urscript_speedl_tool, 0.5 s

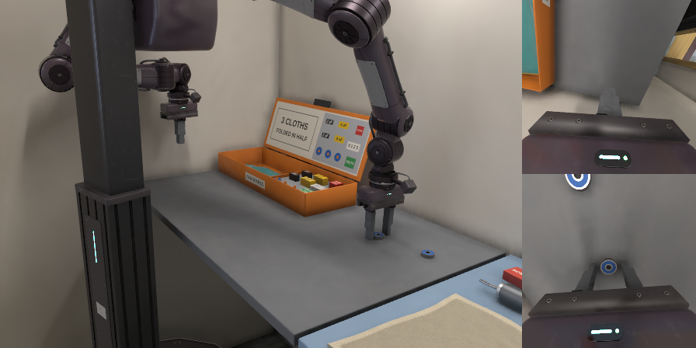R 290 463 1059, 0 100 0, -86 0 -52, 46. L -258 326 1477, 0 100 0, -76 0 -65, 0. Base. Camera 1278, 0 29 96, 100 -1 0

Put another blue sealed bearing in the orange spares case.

speedl(in_tool([0.000, 0.001, 0.001, 0.02, 0.00, 0.00]), a=5) # right
rq_move(255) # right
speedl(in_tool([0.000, 0.000, 0.000, 0.00, 0.00, 0.00]), a=5) # left
rq_move(247) # left
set_base([0.000, 0.000, 0.000])
